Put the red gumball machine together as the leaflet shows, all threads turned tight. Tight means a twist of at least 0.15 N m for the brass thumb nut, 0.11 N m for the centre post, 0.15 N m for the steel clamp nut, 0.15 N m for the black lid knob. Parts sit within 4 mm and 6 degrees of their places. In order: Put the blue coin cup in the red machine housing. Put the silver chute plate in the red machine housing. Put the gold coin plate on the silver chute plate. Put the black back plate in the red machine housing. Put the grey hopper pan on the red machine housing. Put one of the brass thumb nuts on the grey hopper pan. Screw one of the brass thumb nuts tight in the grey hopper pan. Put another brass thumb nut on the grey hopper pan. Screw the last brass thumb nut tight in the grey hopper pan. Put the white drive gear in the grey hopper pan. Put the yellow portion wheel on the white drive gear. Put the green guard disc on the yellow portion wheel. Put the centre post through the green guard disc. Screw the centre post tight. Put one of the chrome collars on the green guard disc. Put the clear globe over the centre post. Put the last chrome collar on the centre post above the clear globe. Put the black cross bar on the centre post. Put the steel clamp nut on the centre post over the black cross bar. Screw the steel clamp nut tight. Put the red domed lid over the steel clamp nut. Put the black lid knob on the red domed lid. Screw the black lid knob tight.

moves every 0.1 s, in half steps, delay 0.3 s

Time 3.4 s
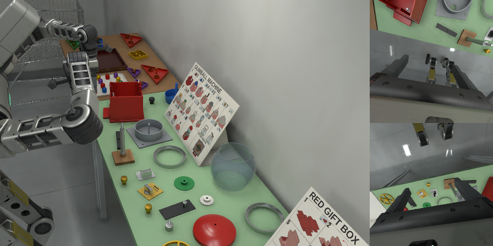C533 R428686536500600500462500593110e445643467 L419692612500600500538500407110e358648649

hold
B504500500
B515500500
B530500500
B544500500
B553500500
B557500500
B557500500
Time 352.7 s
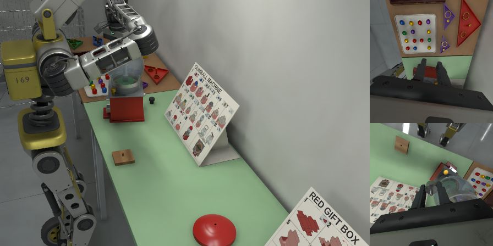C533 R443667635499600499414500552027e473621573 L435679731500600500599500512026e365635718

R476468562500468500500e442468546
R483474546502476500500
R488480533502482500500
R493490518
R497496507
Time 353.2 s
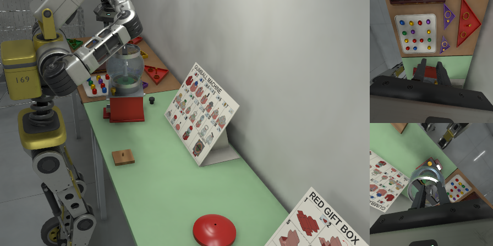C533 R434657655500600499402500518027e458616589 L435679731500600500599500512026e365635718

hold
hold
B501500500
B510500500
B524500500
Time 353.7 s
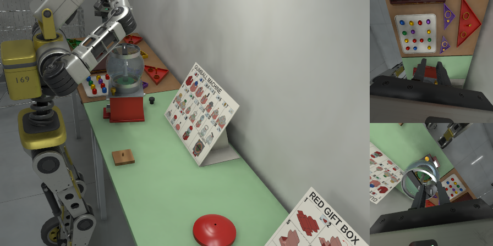C533 R433655658500600500401500512027e456616591 L435679731500600500599500512026e365635718

B535500500
B535500500
B524500500
hold
hold
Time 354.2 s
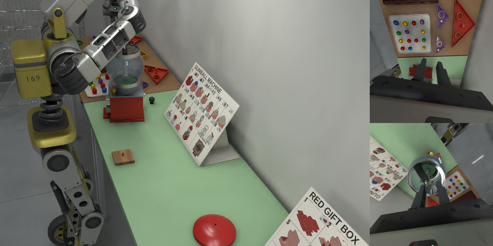C533 R446655663500600500401500512027e468616596 L448680736499600500599500512026e377635722

hold
hold
hold
hold
hold
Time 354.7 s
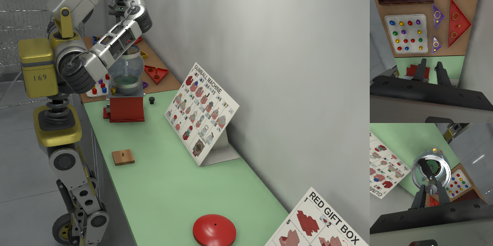C533 R447655663500600500401500512027e469616597 L449679737500600500599500512026e379635723

R500512500
R500524500
R502522500
R502516500
R500508500
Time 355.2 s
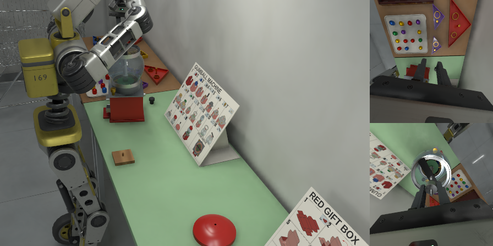C533 R447657663500600500401500512027e470617597 L449679737500600500599500512026e379635723

R500504500502498500500
hold
R500500500500500500500
R500498500
hold
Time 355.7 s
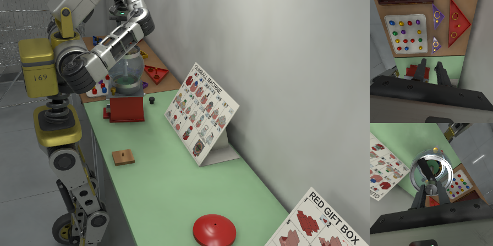C533 R447660663500600501401500511027e472618597 L449679737500600500599500512026e379635723

hold
hold
hold
R498500498
hold
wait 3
